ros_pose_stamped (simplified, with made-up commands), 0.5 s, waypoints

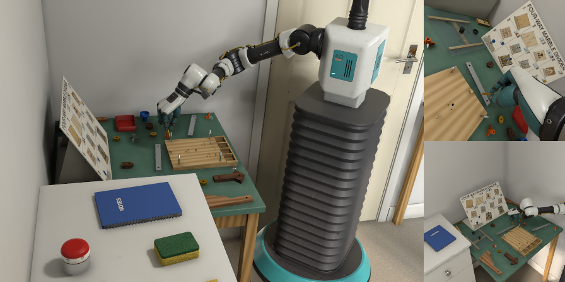R 451 -518 113, -4 -11 -99, 93 -37 1, 0, tips 15 38 125, 16 54 126, 6 44 69, -10 41 61, -21 40 55. Base. Camera 1788 420 978, -76 -42 -49, -52 86 6
pose: {position: {x: 0.4507, y: -0.5176, z: 0.1132}, orientation: {x: 0.826, y: 0.560, z: -0.047, w: 0.037}}
gripper: {position: 0.0000}
thumb: {thumb_x: 0.0149, thumb_y: 0.0376, thumb_z: 0.1250}
index: {index_x: 0.0162, index_y: 0.0541, index_z: 0.1262}
middle: {middle_x: 0.0061, middle_y: 0.0437, middle_z: 0.0689}
ring: {ring_x: -0.0095, ring_y: 0.0413, ring_z: 0.0611}
little: {little_x: -0.0209, little_y: 0.0402, little_z: 0.0552}
base: {forward: 0.0000, left: 0.0000, turn_left: 0.000}

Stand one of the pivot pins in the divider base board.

pose: {position: {x: 0.4112, y: -0.4573, z: 0.0790}, orientation: {x: 0.953, y: 0.304, z: -0.009, w: 0.002}}
gripper: {position: 0.0003}
thumb: {thumb_x: 0.0157, thumb_y: 0.0444, thumb_z: 0.1228}
index: {index_x: 0.0172, index_y: 0.0478, index_z: 0.1242}
middle: {middle_x: 0.0061, middle_y: 0.0437, middle_z: 0.0693}
ring: {ring_x: -0.0097, ring_y: 0.0410, ring_z: 0.0617}
little: {little_x: -0.0206, little_y: 0.0397, little_z: 0.0553}
base: {forward: 0.0001, left: 0.0000, turn_left: -0.001}
